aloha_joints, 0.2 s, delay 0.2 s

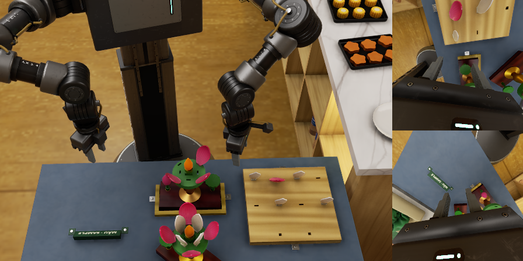R joints 107 33 -117 121 -68 4 129, 452 -233 265, 0 1 -100, -72 69 1, 38. L joints 101 17 -127 101 -60 3 46, 506 194 183, 0 9 -100, 82 -57 -5, 67. Torso joints 867. Base. Camera 1326 -138 1382, -61 14 -78, 25 97 -2
[1.759, 0.303, -2.223, 1.764, -1.044, 0.060, 0.810, 0.61, 1.876, 0.582, -2.039, 2.108, -1.182, 0.073, 2.247, 0.34, 0.867, 0.000, 0.000, 0.000]

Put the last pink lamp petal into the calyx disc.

[1.679, 0.514, -2.177, 1.747, -1.020, -0.063, -0.018, 0.61, 1.876, 0.582, -2.039, 2.109, -1.182, 0.073, 2.248, 0.34, 0.867, 0.000, 0.000, 0.000]
